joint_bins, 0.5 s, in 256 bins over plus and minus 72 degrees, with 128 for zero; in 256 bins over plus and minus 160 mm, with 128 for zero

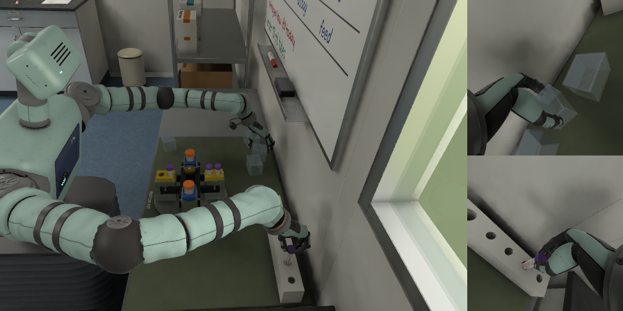R joints 105 57 -93 69 -114 58 -153, 723 -233 131, 0 0 -100, 100 1 0, 12, tips 13 27 104, 17 53 105, 3 51 105. L joints 72 52 -43 63 88 -68 21, 716 289 58, 1 0 -100, -95 31 -1, 60, tips 13 -5 105, 18 -78 107, 4 -77 105. Torso joints 158. Base. Camera 520 -719 801, 8 79 -61, 100 -6 4

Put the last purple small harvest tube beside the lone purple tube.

132 129 128 128 130 132 125 0 128 130 126 129 127 127 128 127 127 128 128 128 128 128 128 128 143 127 128 128 128 128 128 128 128 128 128 128 128 128
